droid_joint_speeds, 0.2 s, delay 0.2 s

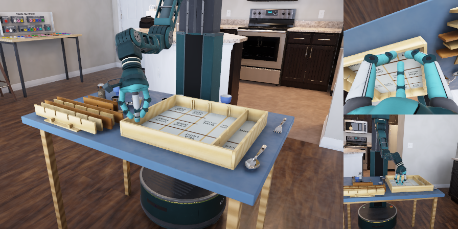R joints -16 31 69 22 -71 146, 559 180 92, -8 -2 -100, -65 -76 6, 22, tips 0 -19 153, 17 10 152, -17 10 153. Torso joints 695. Base. Camera 1150 768 415, -75 -56 -36, -60 80 1

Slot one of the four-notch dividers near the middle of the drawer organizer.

[0.49, 0.05, -0.12, -0.10, 0.16, 0.10, 0.85, 0.000, 0.000, 0.000, 0.000, 0.000, 0.000, 0.000, 0.000, 0.000, 0.000, 0.000, 0.000, 0.00]
